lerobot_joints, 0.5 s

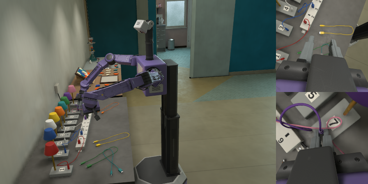R joints 100 30 34 67 -1 -32 -64, 657 -219 874, 33 46 -82, 81 -59 0, 10. L joints 132 61 30 59 12 -109 -63, 528 469 1117, 6 -64 -76, -99 -15 5, 40. Torso joints 815. Base. Camera 470 1820 1757, -16 -92 -36, -98 19 -4
{"right_j1.pos": 99.8, "right_j2.pos": 30.2, "right_j3.pos": 33.9, "right_j4.pos": 67.0, "right_j5.pos": -1.4, "right_j6.pos": -31.6, "right_j7.pos": -63.8, "right_grip.pos": 11, "left_j1.pos": 131.5, "left_j2.pos": 61.4, "left_j3.pos": 29.7, "left_j4.pos": 59.1, "left_j5.pos": 11.9, "left_j6.pos": -108.7, "left_j7.pos": -63.0, "left_grip.pos": 42, "t1.pos": 815.4, "forward.pos": 0.0, "left.pos": 0.0, "turn_left.pos": 0.0}

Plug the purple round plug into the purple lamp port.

{"right_j1.pos": 94.9, "right_j2.pos": 29.1, "right_j3.pos": 36.0, "right_j4.pos": 62.4, "right_j5.pos": -0.7, "right_j6.pos": -32.1, "right_j7.pos": -65.6, "right_grip.pos": 0, "left_j1.pos": 130.3, "left_j2.pos": 60.5, "left_j3.pos": 30.1, "left_j4.pos": 57.9, "left_j5.pos": 12.8, "left_j6.pos": -109.0, "left_j7.pos": -63.2, "left_grip.pos": 42, "t1.pos": 815.2, "forward.pos": 0.0, "left.pos": 0.0, "turn_left.pos": 0.0}
